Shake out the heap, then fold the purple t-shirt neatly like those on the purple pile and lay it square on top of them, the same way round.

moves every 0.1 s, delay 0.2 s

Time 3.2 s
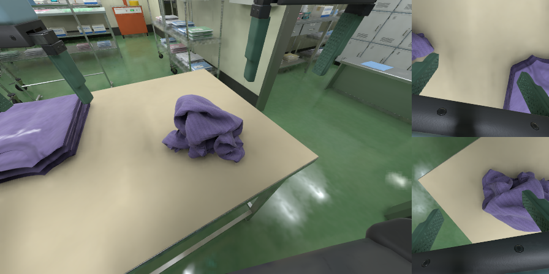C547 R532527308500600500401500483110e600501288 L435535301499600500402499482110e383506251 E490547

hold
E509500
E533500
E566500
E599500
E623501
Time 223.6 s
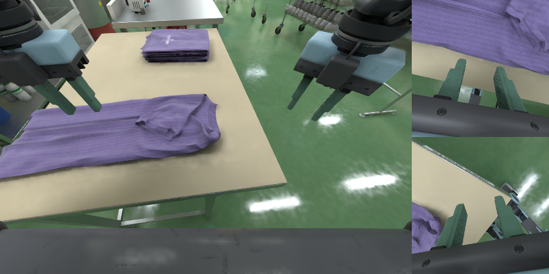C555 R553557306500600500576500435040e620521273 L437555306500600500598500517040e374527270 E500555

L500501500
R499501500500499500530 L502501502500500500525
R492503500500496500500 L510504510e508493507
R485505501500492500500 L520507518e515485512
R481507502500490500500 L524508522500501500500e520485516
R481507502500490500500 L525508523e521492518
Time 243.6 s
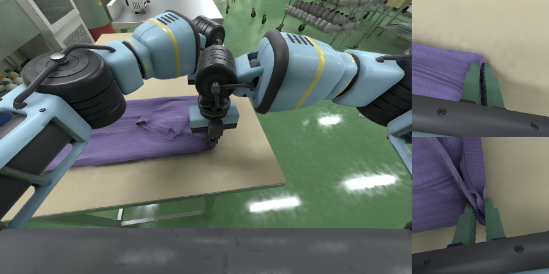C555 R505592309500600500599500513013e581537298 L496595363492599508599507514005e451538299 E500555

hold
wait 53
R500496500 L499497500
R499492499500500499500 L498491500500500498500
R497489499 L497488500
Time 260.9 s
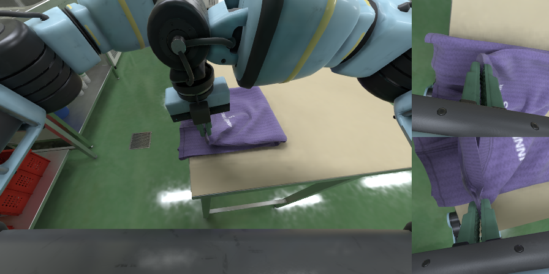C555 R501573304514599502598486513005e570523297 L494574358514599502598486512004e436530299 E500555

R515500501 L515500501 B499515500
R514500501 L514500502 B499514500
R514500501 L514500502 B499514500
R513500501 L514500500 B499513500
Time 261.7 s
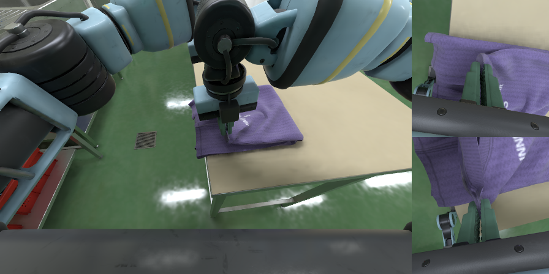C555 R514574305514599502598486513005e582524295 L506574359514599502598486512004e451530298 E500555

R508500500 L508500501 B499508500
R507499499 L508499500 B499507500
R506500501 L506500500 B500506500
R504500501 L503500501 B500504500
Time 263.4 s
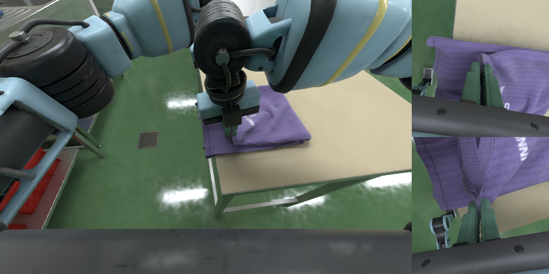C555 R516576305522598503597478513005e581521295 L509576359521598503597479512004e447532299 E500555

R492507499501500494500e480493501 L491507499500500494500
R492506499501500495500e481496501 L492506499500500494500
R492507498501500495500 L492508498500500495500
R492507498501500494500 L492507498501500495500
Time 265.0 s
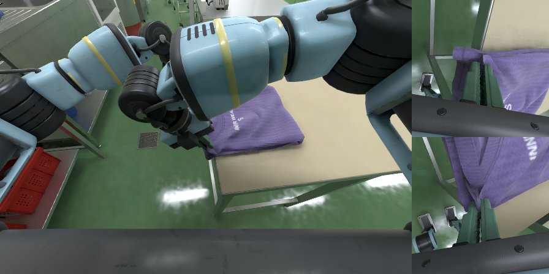C555 R503588303550587507586450511005e549518295 L496588357550586506586450511004e415547297 E500555

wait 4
R497501500 L498501500
R495502499 L496501499
R494502499 L495501499
R495501499 L495501500
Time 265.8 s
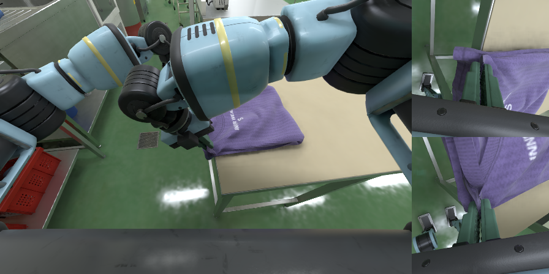C555 R502588303549587507586450511005e549518295 L495588357550587506586450511004e415547297 E500555

R495501499 L495501500
R495502499 L495501499
R495502499 L495501499
R495501500 L496501499500499500500
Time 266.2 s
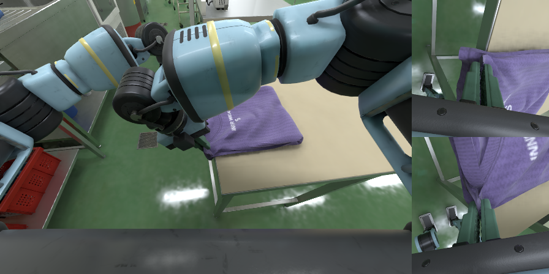C555 R500588302549587507586450511005e547518295 L493588356550587506586450511004e413548297 E500555

L498501500
L499501500
hold
hold
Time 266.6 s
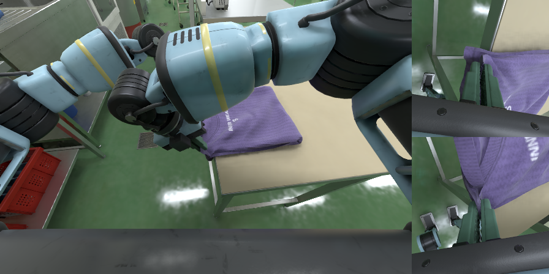C555 R498589302549587507586450511005e545519295 L492589356550587507586450512004e412548296 E500555

R499501499499500499513 L499500500500500500514
hold
L499499500500501500500
R500499500 L499499500
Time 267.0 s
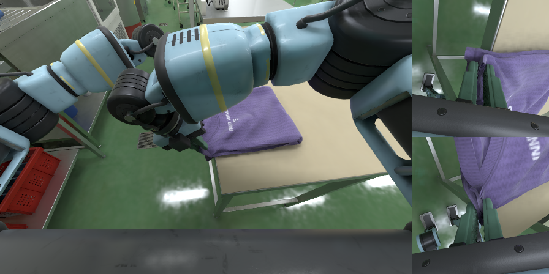C555 R498589302550586506586450511016e545519295 L491589356550587507586450512017e412548296 E500555

hold
R499500500 L499500500
hold
R499500500500500501508 L498500500500500500508
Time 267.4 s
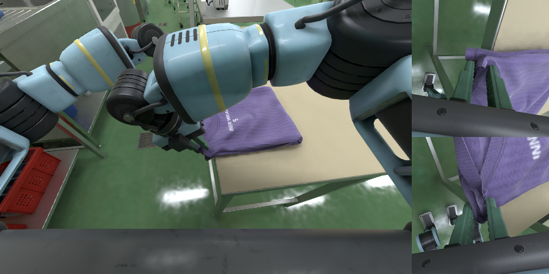C555 R498589302550586506586450511018e544519294 L491589356550587506586450511018e412548296 E500555

R494500499500500503500 L494500499500500502500
R488500498499500504500 L489500498499500505500
R486500498499500505500 L486500498499500506500
R486500498499500506500 L485501498499500506500
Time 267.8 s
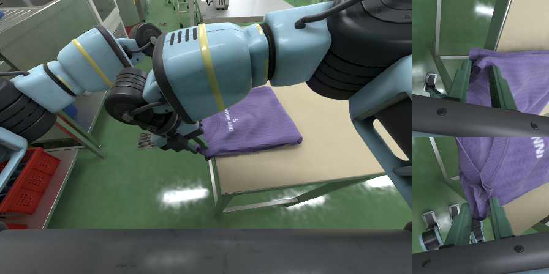C555 R496589302548588506587452511026e544519294 L489589356548588506587452511026e411548296 E500555

R486500498499500506500 L486500498499500506500
R486500498500500506500 L486499499499500506500
R485500498500499506500 L486500499500500506500
R487499498499500506534 L485499498500500506534
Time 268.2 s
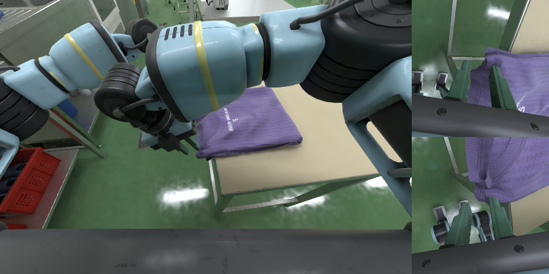C555 R490589301540591504591460512026e543521294 L483589355540592505591460512026e409545295 E500555

R496492498499501506500 L483492494499501506500
R506485499499502506500 L480485490499502506500
R510481499500503507500 L479481488500503507500
R510480499500503507500 L479480488500503507500
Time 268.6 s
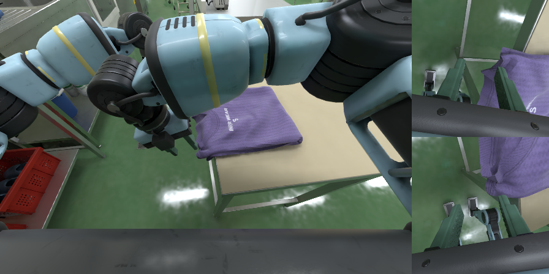C555 R487587300532595504594468512057e544520294 L476586353531595504594468511049e407543295 E500555

R510480498499502506500 L478481488499503507500
R510481498499502506500 L478481488499503506500
R511481499500503507500 L478481488499502506500
R510480499499503507500 L479481488499502507500
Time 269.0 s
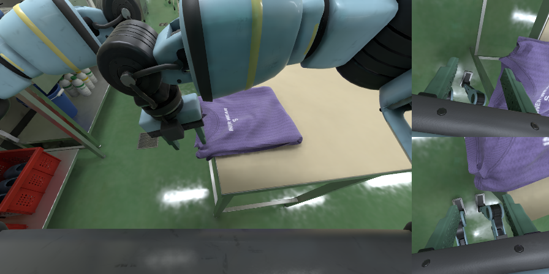C555 R491578299522597502597478509060e554516295 L466578348522598502597478507060e402537292 E500555

R510480499499503506500 L479480489499503507500
R510481499499503506500 L479481489499503507500
R510481499499502506500 L478481488500503507500
R510481499500502506500 L478481488500503507500
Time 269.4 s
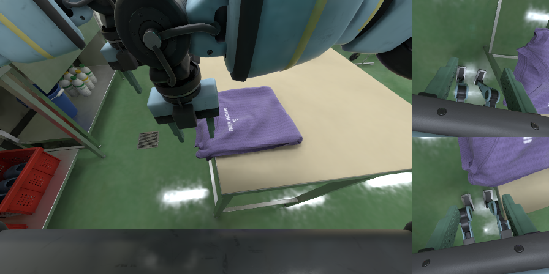C555 R495569299512599501599488504060e564513294 L457569343512599501599488504060e397531289 E500555

R510480499500503506500 L478480489499502507500
R509482499499503506500 L480481489499502506500e492483491
R506489499 L488489493499502504500e495485493
R502496500500500501500 L496496498
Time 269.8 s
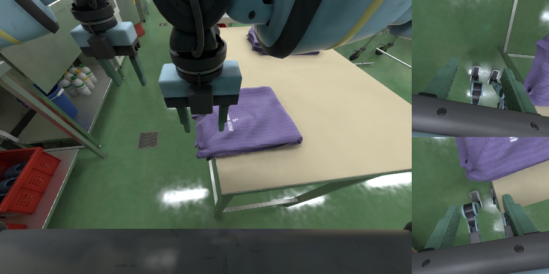C555 R500561299503600500600497500060e574511293 L448561338502600500600498500060e393526286 E500555

hold
hold
hold
R500497499 L500496500
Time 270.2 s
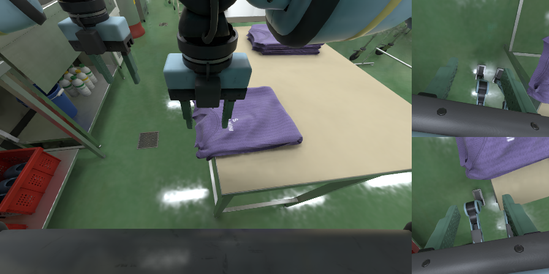C555 R501559298501600500600499500060e577510292 L445559337500600500600500499060e392522284 E500555

R500491499e500494499 L500490500501500500500e501498501
R500484500e500491500 L500484500e501495501
R500479500e500487500 L500479500e502488500
R500476500e499484499 L500476500e503484500
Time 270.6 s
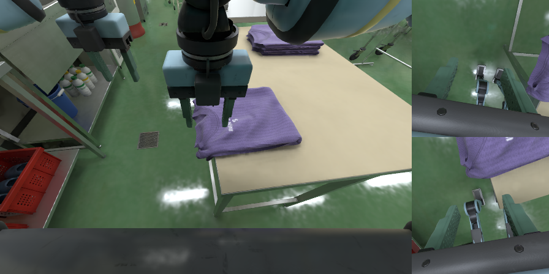C555 R501558299501600500600499500060e577511292 L445557337500600500600500499060e392524285 E500555

R500472500501500500500e499481498 L500472500e504481500
R500473500e499481497 L500472500e504481499
R499479500e499484498 L500479500e502484499
R500482500e499484498 L500482500e502484499
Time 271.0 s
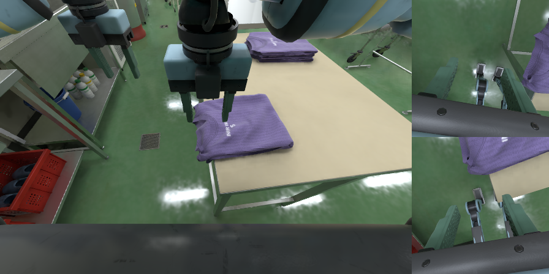C555 R501557302500600501600500500060e577514294 L445556340500600500600500499060e393527288 E500555

R500482500e500483498 L500482500e501483498
R500479500e500482498 L500479500501500500500e502481498
R500477500e499480497 L500477500e502480498
R500478500e500481497 L500477500e503480498
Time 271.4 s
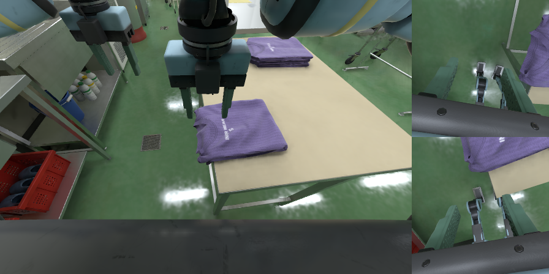C555 R501557304501600501600499500060e576515296 L445556342500600500600500499060e395529290 E500555

R500479500e500481497 L500479500e503480498
R500478500e500479496 L500478500e503479497
R500477500e499479496 L500478500e504478497
R500477500e499479495 L500477500e504478497
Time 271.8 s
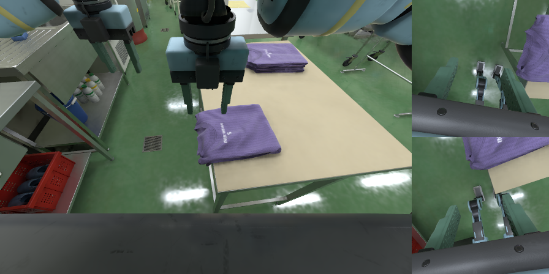C555 R501557307501600501600500500060e576517298 L445556345500600501600500499060e396530292 E500555

R500483500e500483496 L500482500e504482497
R500488500e500486496 L500489500e503485497
R499492501e500489497 L500493501499500500500e503487497
R500499501499500500500e500499498 L500500501e502497499
